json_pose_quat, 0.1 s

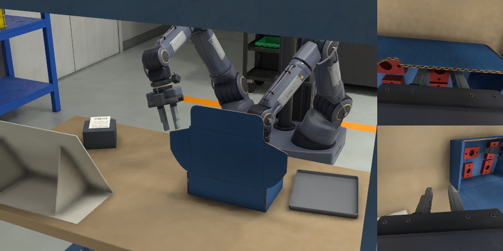R 540 -211 182, 14 31 -94, -4 95 30, 30. L 512 69 19, 14 0 -99, 0 100 0, 40. Base. Camera 1926 562 860, -82 -42 -39, -45 89 -1
{"right": {"position": [0.540, -0.211, 0.182], "rotation": [0.071, -0.011, 0.985, 0.155], "gripper": 0.030}, "left": {"position": [0.512, 0.069, 0.019], "rotation": [0.071, 0.001, 0.997, 0.000], "gripper": 0.040}, "base": [0.000, 0.000, 0.000]}

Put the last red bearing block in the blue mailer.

{"left": {"position": [0.512, 0.070, 0.019], "gripper": 0.055}}
